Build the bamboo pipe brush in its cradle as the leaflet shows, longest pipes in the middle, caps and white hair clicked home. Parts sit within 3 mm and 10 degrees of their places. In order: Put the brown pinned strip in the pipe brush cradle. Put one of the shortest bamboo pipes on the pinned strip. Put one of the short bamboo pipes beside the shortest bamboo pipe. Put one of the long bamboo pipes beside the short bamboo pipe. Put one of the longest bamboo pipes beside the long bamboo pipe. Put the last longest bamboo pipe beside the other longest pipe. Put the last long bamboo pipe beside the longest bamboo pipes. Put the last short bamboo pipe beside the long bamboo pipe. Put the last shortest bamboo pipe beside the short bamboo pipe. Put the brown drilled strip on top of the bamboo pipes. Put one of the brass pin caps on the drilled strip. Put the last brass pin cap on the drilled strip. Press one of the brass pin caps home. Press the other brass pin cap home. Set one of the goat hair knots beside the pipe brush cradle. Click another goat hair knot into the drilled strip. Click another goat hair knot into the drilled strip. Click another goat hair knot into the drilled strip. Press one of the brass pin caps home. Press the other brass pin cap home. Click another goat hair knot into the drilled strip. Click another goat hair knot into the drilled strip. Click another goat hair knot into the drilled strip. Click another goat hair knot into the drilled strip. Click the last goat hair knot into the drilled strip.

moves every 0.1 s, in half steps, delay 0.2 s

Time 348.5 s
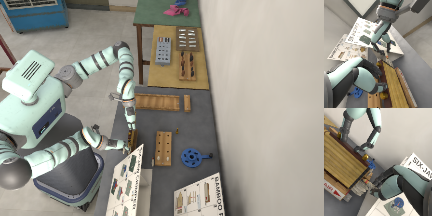C552 R468733367528596508596472495006t513528604i518548606m503547605e399662309 L473723396498600505468495595022t513478605i518444605m504443605e455680489

R503506499
hold
hold
hold
hold
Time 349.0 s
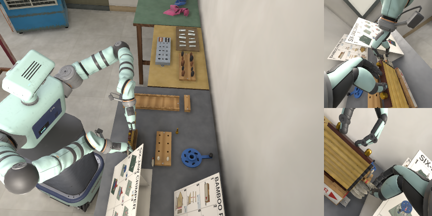C552 R472737367531595509595469496006t513528604i518548606m503547605e401667308 L473723396498600505469495595022t513478605i518444606m504443605e455680489

R503500499
R504502500
R503500502
R500498504 Li502487501
R499498506t502511496
R500498507
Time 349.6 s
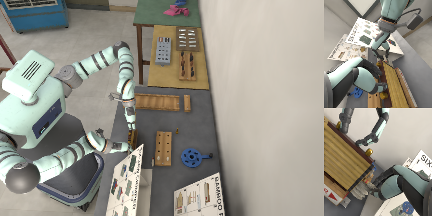C552 R472738368531595509595469496006t513528604i518548606m503547605e402668309 L473723396498600505469495595022t513478605i518443606m504443605e455680489

R499498509498502499500 Li501487501
R498498508496506500500e510492522
Re506490518
R499498502 Li501488502
hold
